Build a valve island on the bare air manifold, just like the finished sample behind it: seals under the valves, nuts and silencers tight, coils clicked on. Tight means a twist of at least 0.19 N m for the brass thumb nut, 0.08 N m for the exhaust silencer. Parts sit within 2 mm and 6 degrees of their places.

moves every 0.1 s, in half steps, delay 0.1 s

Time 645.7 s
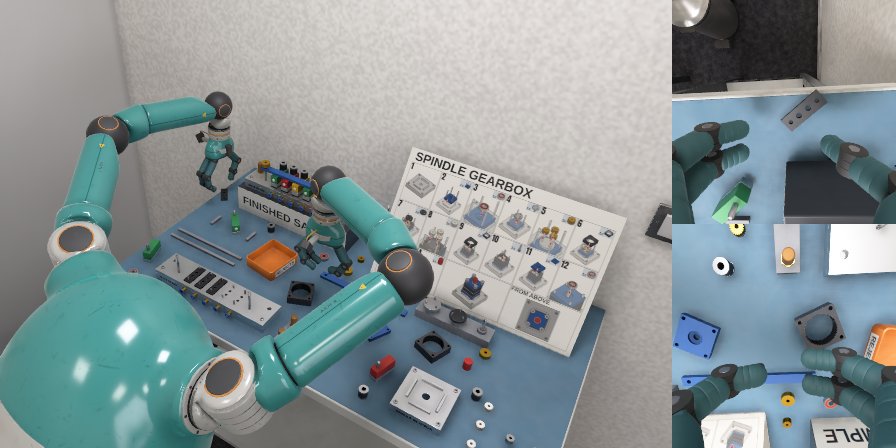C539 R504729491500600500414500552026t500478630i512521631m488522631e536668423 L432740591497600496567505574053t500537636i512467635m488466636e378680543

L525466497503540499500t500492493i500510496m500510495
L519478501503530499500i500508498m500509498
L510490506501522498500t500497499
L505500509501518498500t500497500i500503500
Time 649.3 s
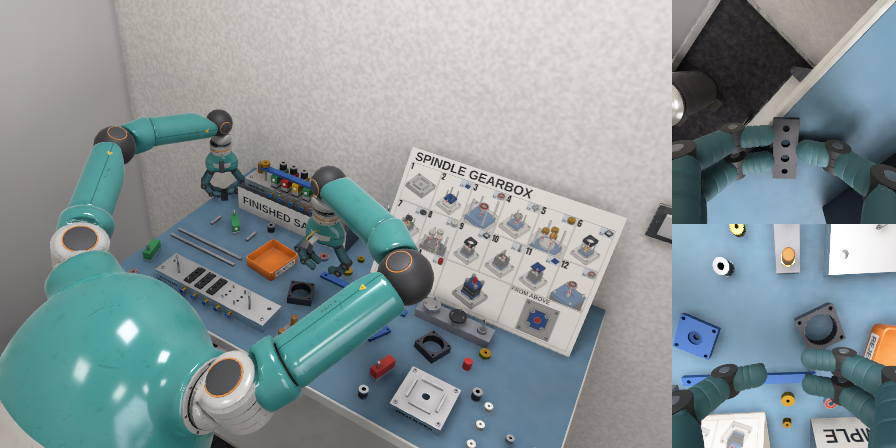C539 R504729491500600500414500552026t500478630i512521631m488522631e536668423 L431758598500600499599500514015t500518628i512485630m488486630e380689545

Lt500497499i500502499m500503499
hold
L500500500
L500494500
L500482500
L500458500
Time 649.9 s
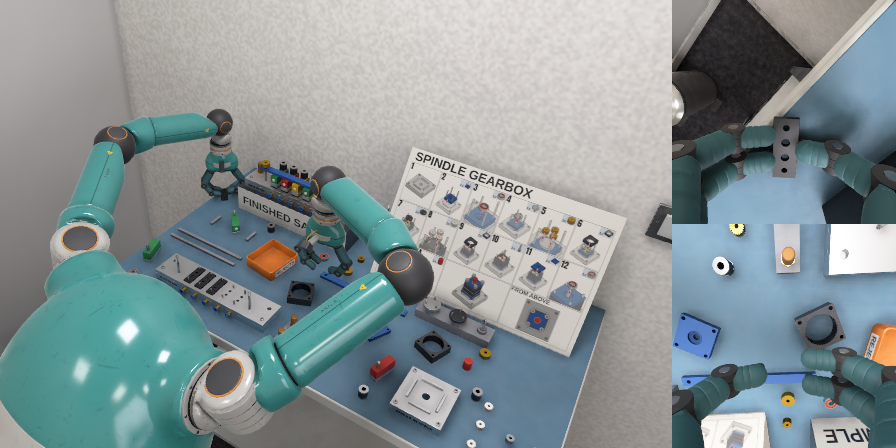C539 R504729491500600500414500552026t500478630i512521631m488522631e536668423 L431756598500600499599500514014t500517629i512486630m488486630e380688545

L499436497t500496499i500503500m500504499
L502422490t500496498i500503499
L504414480500504500500m500504498
L507418455500508500500t500495498i500504499m500505498
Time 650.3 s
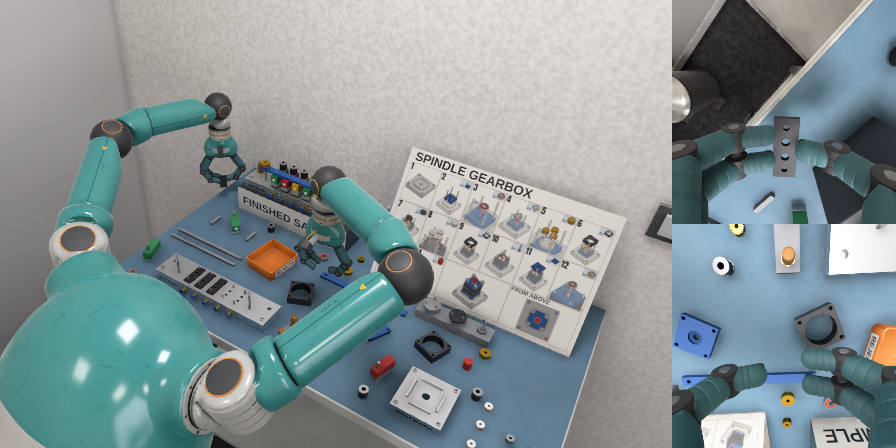C539 R504729491500600500414500552026t500478630i512521631m488522631e536668423 L432740595500600500599500513014t500517629i512486630m488486631e378682544

L510428433500512500500
L511448425500514500500e467468487
L513474424499514502500
L517496410497518501500
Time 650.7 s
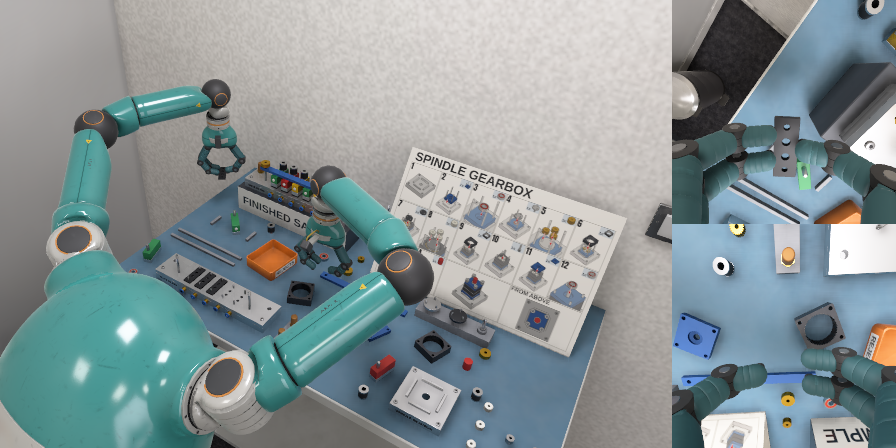C539 R504729491500600500414500552026t500478630i512521631m488522631e536668423 L434729582500600501600500505014t500517630i512486631m488486631e372676541

L520508392498520499500
L521510379498522499500
L522510371498524499500
L524512372498524499500e498488495
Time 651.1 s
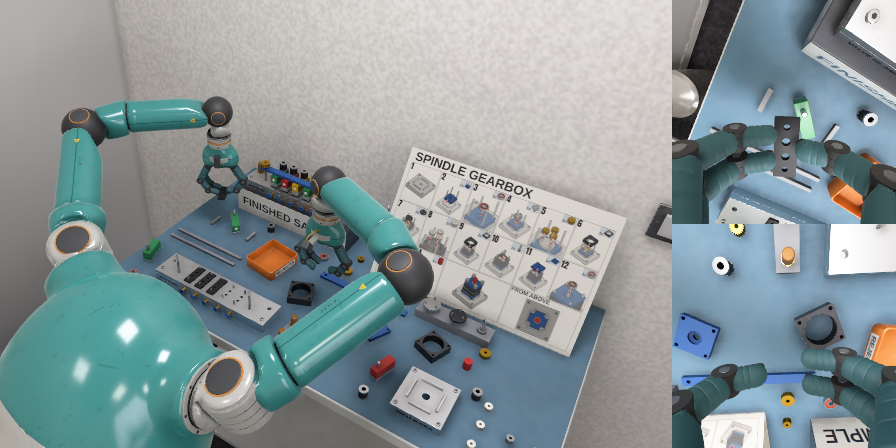C539 R504729491500600500414500552026t500478630i512521631m488522631e536668423 L439731555500600500599500487014t500517630i512486631m488487631e366675540

L524514372499524502500e512486498
L524514372499524502500e523486501
L524512372498524499500e534486501
L524512370498524499500e547484502
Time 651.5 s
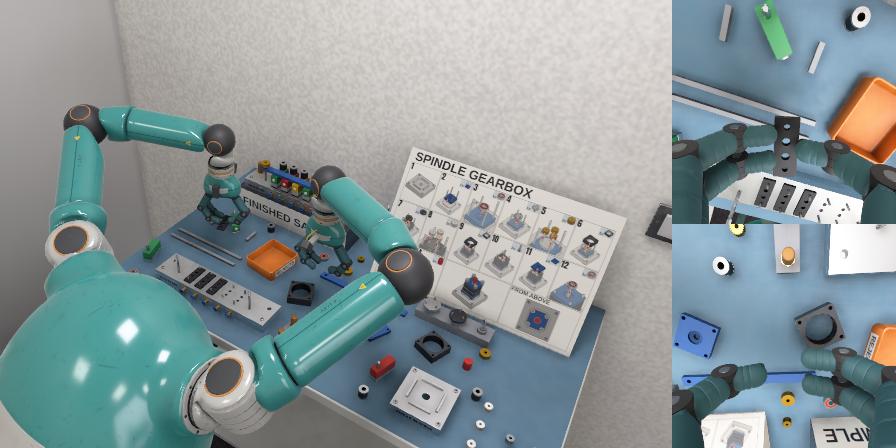C539 R504729491500600500414500552026t500478630i512521631m488522631e536668423 L444734527500600501595500469014t500517630i512486631m488487631e370671539

L523512373498524499500e560484500
L522512375497524501500e572480499
L521512383497522501500
L518518408498518499500
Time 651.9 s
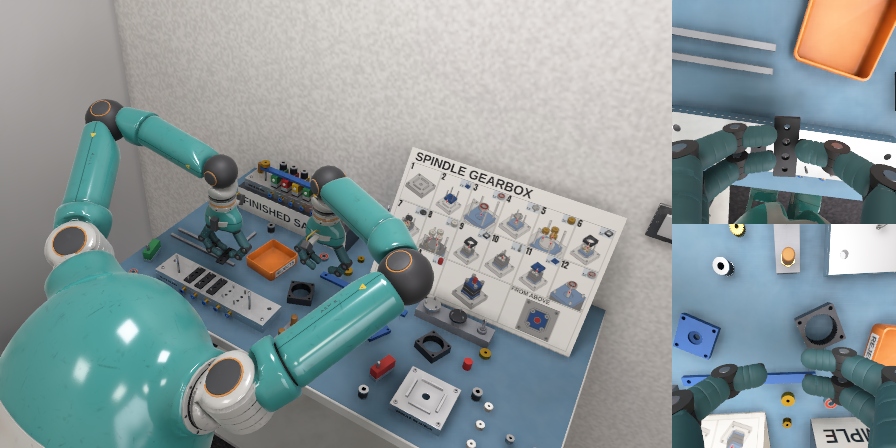C539 R504729491500600500414500552026t500478630i512521631m488522631e536668423 L448736504500600501589501455014t500517630i512486631m488487631e381668539

L513528436498512499500
L507544466498506499500
L503552488
L501536498
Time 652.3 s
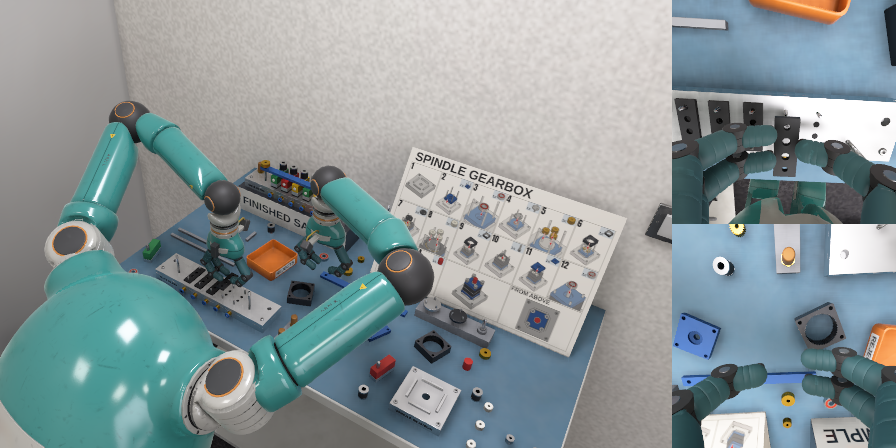C539 R504729491500600500414500552026t500478630i512521631m488522631e536668423 L450745492500600500586500448014t500517630i512486631m488487631e395670539

L500512500
hold
hold
L499502502500502500500
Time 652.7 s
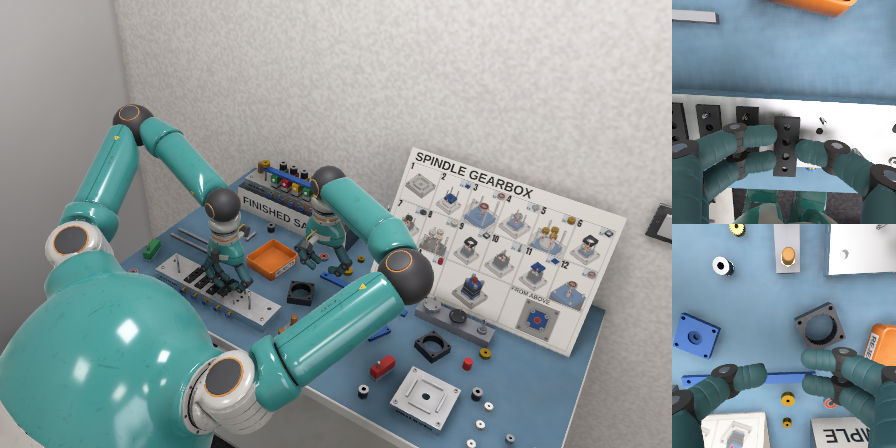C539 R504729491500600500414500552026t500478630i512521631m488522631e536668423 L450746491500600500586500448014t500517630i512486631m488487631e395671539

L499504504
L499506504
L499508502
L499510502
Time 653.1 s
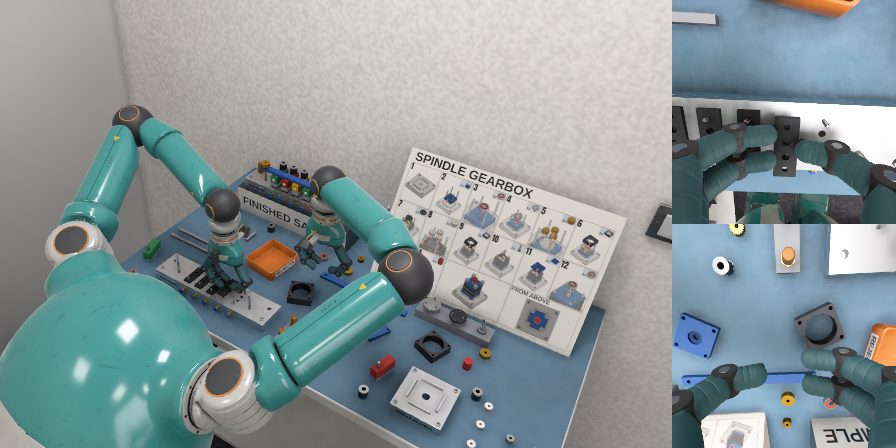C539 R504729491500600500414500552026t500478630i512521631m488522631e536668423 L450747492500600500585500448014t500517630i512486631m488487631e395671540

L500512500
L500510500
L500510500e503498499
L500510500
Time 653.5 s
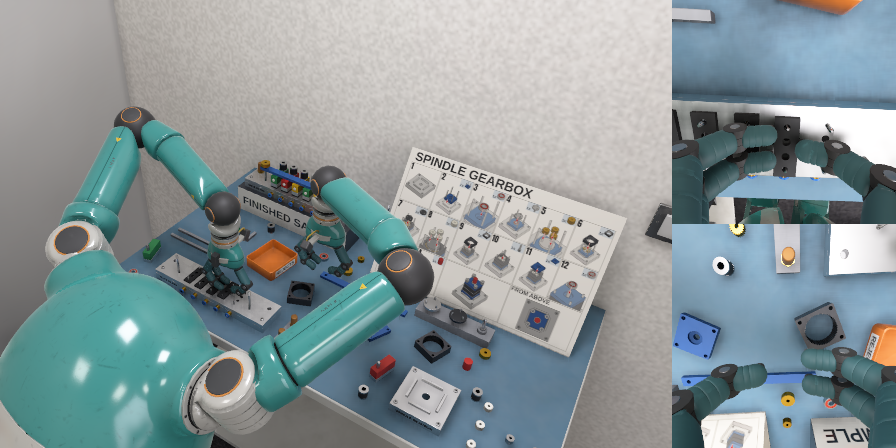C539 R504729491500600500414500552026t500478630i512521631m488522631e536668423 L450749492500600500585500448013t500517630i512487631m488487631e395672540

L500500500
hold
hold
hold
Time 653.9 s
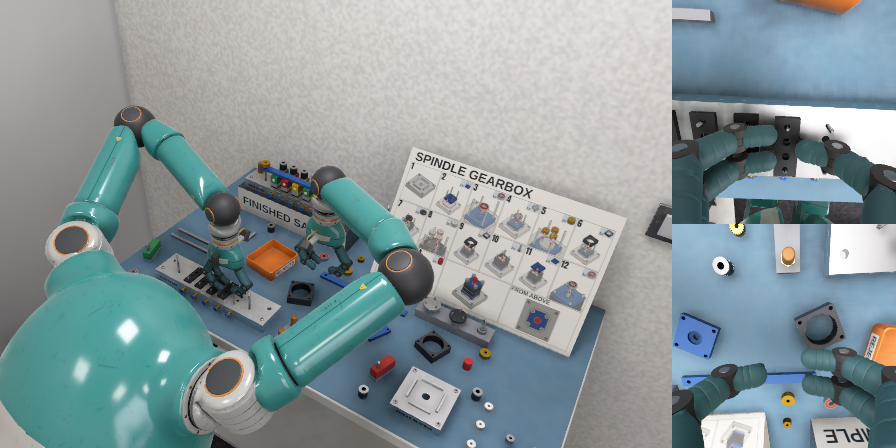C539 R504729491500600500414500552026t500478630i512521631m488522631e536668423 L450749492500600500585500447013t500518630i512487631m488487631e395672540

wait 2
Lt500496498i500502499m500503499
Lt500499499i500501499m500501499
Lt500501500i500499500m500499500
Lt500502500i500498500m500498500
Lt500504500i500496500m500496500
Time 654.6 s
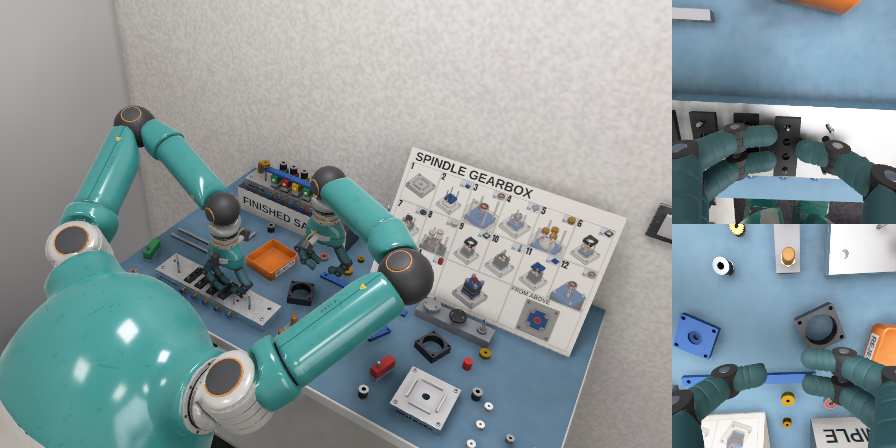C539 R504729491500600500414500552026t500478630i512521631m488522631e536668423 L450749492500600500585500447015t500518630i512486630m488486631e395672540

Lt500505500i500494500m500495500
Li500492501m500494500
Lt500501500i500492501
Li500493501
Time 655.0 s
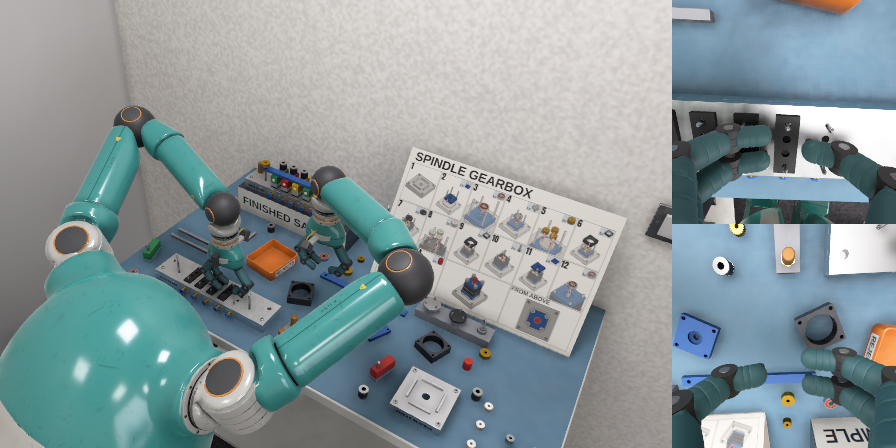C539 R504729491500600500414500552026t500478630i512521631m488522631e536668423 L450749492500600500585500447025t500523630i512481630m488480631e395672540

hold
R507500503 L499496502
R543500511 L499470502t500500499
R579500519 L503442499i500499501
